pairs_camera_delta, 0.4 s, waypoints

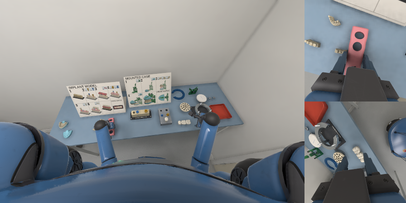R 336 151 747, 12 26 96, -32 92 -21, 50. L -354 219 866, -11 28 95, 97 -19 16, 51. Base. Camera 1717, 0 -56 -83

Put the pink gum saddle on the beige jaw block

R: position x=+0 y=-1 z=+2 rotation rx=-0.3 ry=-0.3 rz=+0.1 | L: position x=+5 y=-8 z=-12 rotation rx=-0.7 ry=+1.9 rz=-0.8 grip=-10 | base forward=+0 left=+0 turn_left=+0.0
